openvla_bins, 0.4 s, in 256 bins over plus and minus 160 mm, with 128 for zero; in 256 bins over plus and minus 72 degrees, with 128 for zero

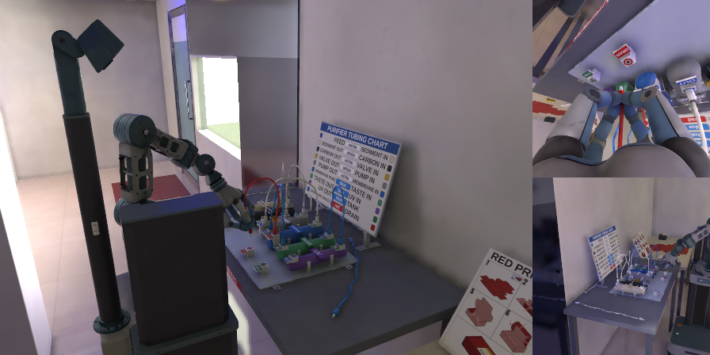R -66 168 1371, 58 81 10, 72 -56 41, 7, tips 0 -11 156, 12 0 156, 0 15 157, -14 0 157. Base. Camera 728, -2 -95 -32

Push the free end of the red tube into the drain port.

122 149 145 129 132 124 0 128 128 128 128 128 128 128 128 128 128 128 128 128 128 128
